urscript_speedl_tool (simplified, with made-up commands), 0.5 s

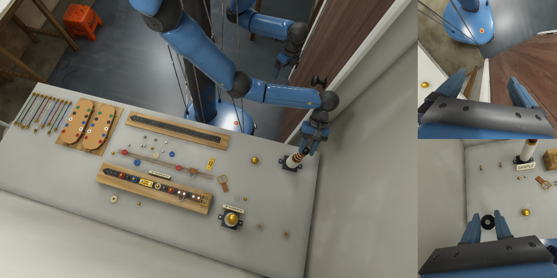R 357 922 287, -13 82 -56, -98 0 22, 32. L 310 929 689, 0 100 0, 80 0 59, 94. Base. Camera 1953, -4 94 35, 100 4 0

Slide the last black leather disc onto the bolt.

right: speedl(in_tool([0.000, 0.000, 0.001, 0.00, 0.00, 0.00]), a=5)
right: rq_move(142)
left: speedl(in_tool([0.000, 0.000, 0.000, 0.00, 0.00, 0.00]), a=5)
left: rq_move(0)
set_base([0.000, 0.000, 0.000])
